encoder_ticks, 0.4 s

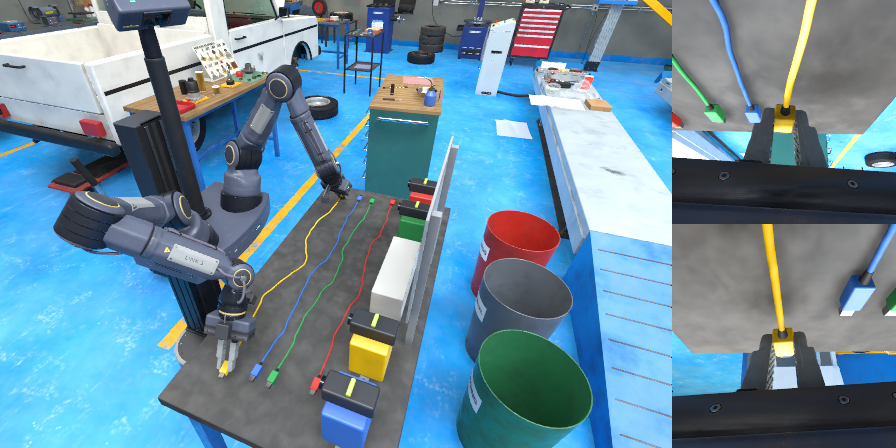R joints 55 40 44 118 -102 70 135, 394 -445 885, 8 -57 -82, 99 14 0, 17. L joints -26 40 -38 120 -65 34 136, 403 355 900, 8 57 -82, -99 14 0, 17. Torso joints 539. Base. Camera 807 -785 1665, -28 75 -60, 93 36 0
2677,2501,2549,3388,890,2850,3579,17,1754,2501,1614,3418,1304,2436,3595,17,539,0,0,2048

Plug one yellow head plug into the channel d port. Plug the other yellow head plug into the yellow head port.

2675,2474,2593,3360,889,2793,3405,0,1745,2513,1695,3306,1333,2471,3436,0,539,0,0,2048
